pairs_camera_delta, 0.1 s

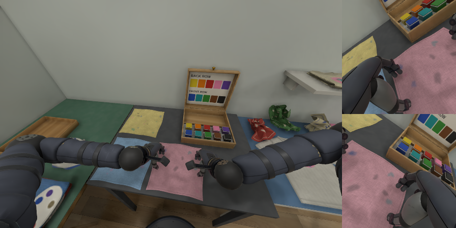R 128 238 531, -15 72 67, 12 -66 74, 59, tips 15 10 124, 24 84 125, 7 84 125, -9 40 66, -22 39 59. L -57 217 554, 15 76 63, -22 65 -73, 59, tips 15 -10 124, 24 -84 125, 7 -84 125, -10 -40 66, -22 -39 60. Base. Head 5 42. Camera 1371, 0 -74 -67

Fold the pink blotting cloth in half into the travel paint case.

R: position x=+0 y=+10 z=+9 grip=+1 thumb thumb_x=+0 thumb_y=+0 thumb_z=+0 index index_x=+0 index_y=+0 index_z=+0 middle middle_x=+0 middle_y=+0 middle_z=+0 ring ring_x=+0 ring_y=+0 ring_z=+0 little little_x=+0 little_y=+0 little_z=+0 | L: position x=+0 y=+10 z=+9 grip=-1 thumb thumb_x=+0 thumb_y=+0 thumb_z=+0 index index_x=+0 index_y=+0 index_z=+0 middle middle_x=+0 middle_y=+0 middle_z=+0 ring ring_x=+0 ring_y=-1 ring_z=-1 little little_x=+0 little_y=+0 little_z=-1 | base forward=+0 left=+0 turn_left=+0.0 | head pan=+0.1 tilt=+0.0
